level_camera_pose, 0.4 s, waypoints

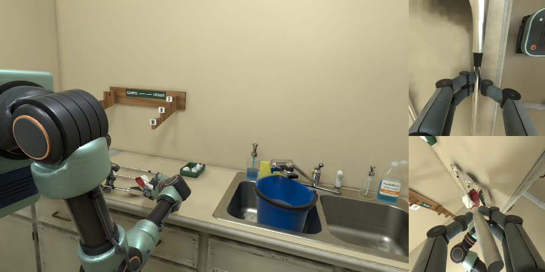R -194 418 912, -54 34 77, -32 77 -55, 6, tips 0 -14 145, 12 10 146, -12 9 146. L -412 490 1010, 5 99 13, -35 14 -93, 0, tips 0 2 141, 12 -2 144, -12 -1 144. Base. Camera 510, 1 21 98, 100 -6 0
R451605478446534577468577445006t500500500i500500500m500500500 L397623503505599513465514407000t500500500i500500500m500500500 B500500500

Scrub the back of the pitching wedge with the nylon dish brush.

R449612478447534578467576444000t500523488i500477488m500483491 Lt500501501i500498501m500499501
